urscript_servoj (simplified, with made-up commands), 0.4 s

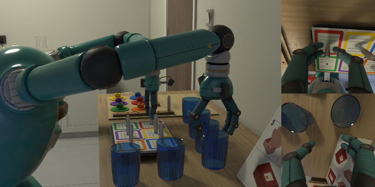R joints 127 82 -83 74 105 -98 6, 587 -388 139, -1 3 -100, 97 25 0, 70, tips 0 -44 145, 12 43 146, -12 43 146. L joints 132 45 -83 97 -76 88 -10, 485 10 75, -1 3 -100, 0 -100 -3, 23, tips 0 21 145, 12 -20 146, -12 -20 147. Torso joints 316. Base. Camera 294 -1209 436, 12 97 -22, 99 -13 -1
right: servoj([2.2204, 1.4369, -1.4552, 1.2939, 1.8322, -1.7074, 0.1072])
right: rq_move(114)
right: set_thumb([0.000, -0.044, 0.145])
right: set_index([0.012, 0.043, 0.146])
right: set_middle([-0.012, 0.043, 0.146])
left: servoj([2.2993, 0.7832, -1.4414, 1.6942, -1.3183, 1.5409, -0.1663])
left: rq_move(208)
left: set_thumb([0.000, 0.021, 0.145])
left: set_index([0.012, -0.020, 0.146])
left: set_middle([-0.012, -0.020, 0.147])
set_torso([0.316])
set_base([0.000, 0.000, 0.0000])

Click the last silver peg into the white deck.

right: servoj([2.2186, 1.4360, -1.4559, 1.2934, 1.8322, -1.7059, 0.1069])
right: set_middle([-0.012, 0.043, 0.147])
left: servoj([2.3806, 0.7957, -1.4153, 1.6500, -1.2385, 1.6092, -0.1938])
left: rq_move(205)
left: set_thumb([0.000, 0.022, 0.146])
left: set_index([0.012, -0.021, 0.147])
set_base([0.000, 0.000, -0.0001])
